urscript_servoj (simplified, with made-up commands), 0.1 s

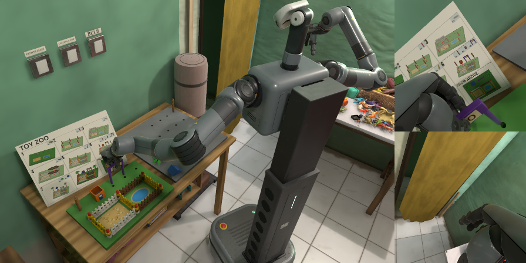R joints -28 68 66 122 -105 98 -156, 359 -451 485, 0 -1 -100, 92 -39 0, 96, tips 17 -13 122, 29 106 123, 6 107 125, -18 107 121. L joints -52 69 17 101 54 -23 27, 319 662 141, 2 3 -100, -91 -40 -3, 7, tips 17 -35 124, 25 -59 125, 6 -58 125, -13 -42 57. Torso joints 754. Base. Camera -659 782 1107, 67 -38 -64, -47 -88 3
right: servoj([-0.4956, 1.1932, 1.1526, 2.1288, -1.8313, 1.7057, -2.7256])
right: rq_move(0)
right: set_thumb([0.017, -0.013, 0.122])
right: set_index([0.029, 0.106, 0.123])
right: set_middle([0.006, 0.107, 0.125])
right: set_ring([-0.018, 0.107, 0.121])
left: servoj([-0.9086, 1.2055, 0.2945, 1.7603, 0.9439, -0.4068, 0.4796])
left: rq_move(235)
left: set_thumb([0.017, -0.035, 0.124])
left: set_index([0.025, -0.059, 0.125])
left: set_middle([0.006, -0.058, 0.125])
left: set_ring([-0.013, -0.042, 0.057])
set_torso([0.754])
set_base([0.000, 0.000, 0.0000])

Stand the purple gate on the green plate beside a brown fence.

right: servoj([-0.4954, 1.1942, 1.1517, 2.1284, -1.8315, 1.7053, -2.7250])
left: servoj([-0.8939, 1.2173, 0.2716, 1.7481, 0.9643, -0.3977, 0.4663])
left: rq_move(255)
left: set_thumb([0.020, -0.055, 0.116])
left: set_index([0.024, -0.047, 0.121])
left: set_middle([0.006, -0.048, 0.120])
left: set_ring([-0.013, -0.041, 0.057])
set_base([0.000, 0.000, -0.0001])
